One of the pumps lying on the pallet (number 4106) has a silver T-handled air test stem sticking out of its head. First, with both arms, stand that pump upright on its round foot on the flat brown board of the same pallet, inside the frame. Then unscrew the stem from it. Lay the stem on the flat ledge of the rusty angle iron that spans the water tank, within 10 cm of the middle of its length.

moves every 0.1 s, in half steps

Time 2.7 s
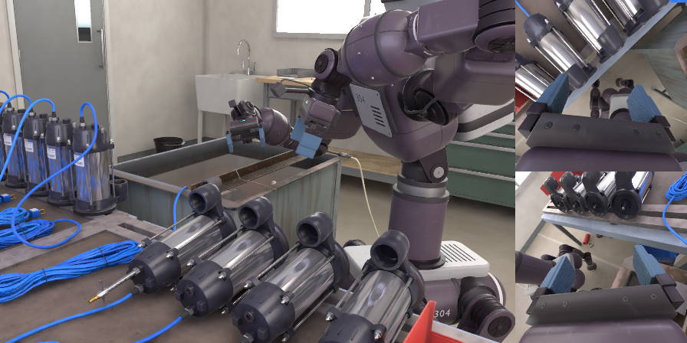C516 R492584613508543410403522502094e557598693 L524558498467594508496490599094e590489429

L500500500500500500460
R505502497501504492500 L488506486502500500460
R514504490506508479500 L470514462506502503460
R519504483508510467500 L453522441517506509500
R517502481509510461500 L443524431529510519460
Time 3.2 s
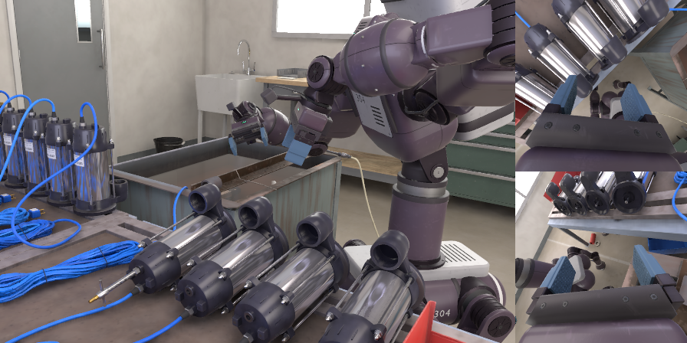C516 R495585611511544411408539508094e557597694 L517561490464592517500482598064e594494427

R514502480511508459500 L444524438538512527469
R511502482511506459500 L451518451542512529500
R509500481511506461500 L460514463544512530500
R510500477513508460500 L467510470538510525500
R509498471515508458500 L474506475531508521500e514530490
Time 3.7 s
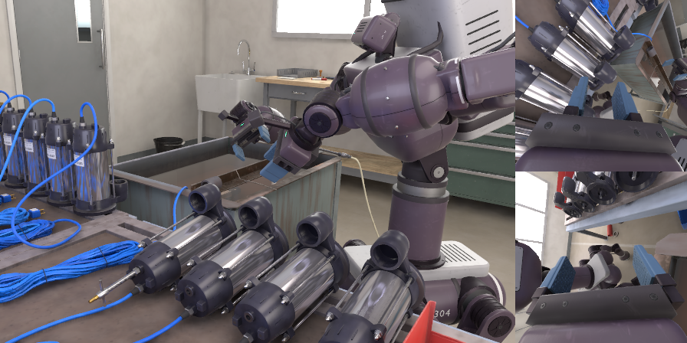C516 R498585605522548415429568519094e551593695 L505565478448569551517450585041e605506422

R507500469516510456500 L477504480527506521500e512546488
R506500466518512456500 L479506482529506521500
R506500463520516457500 L477508482531508519500e509588485
R504500462519518461500 L473510481535510522500e510620490
R502502466518520467500 L465516478542510527500e504656499
